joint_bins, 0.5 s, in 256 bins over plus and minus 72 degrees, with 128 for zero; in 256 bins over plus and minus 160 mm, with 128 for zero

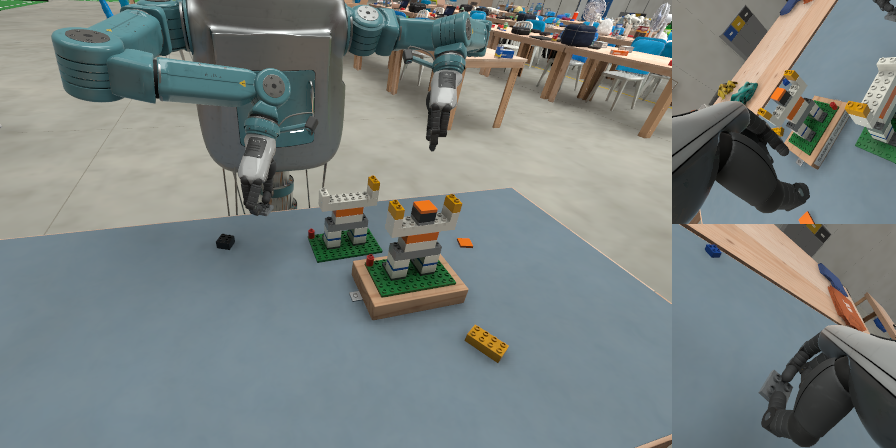R joints 92 20 -100 115 51 -103 124, 453 -79 151, 1 -1 -100, 88 -48 1, 8, tips 18 30 107, 18 62 109, 6 45 63. L joints 66 87 -52 136 76 -64 31, 399 297 251, 0 0 -100, -93 37 0, 24, tips 15 -20 124, 15 -75 125, 7 -44 74. Torso joints 319. Base. Camera 1036 -114 524, -78 25 -57, 27 96 6

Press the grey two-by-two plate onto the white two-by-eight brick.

132 102 132 116 130 135 111 0 128 128 128 128 128 128 128 128 128 128 128 128 128 128 128 128 64 128 128 128 128 128 128 128 128 128 128 128 128 128
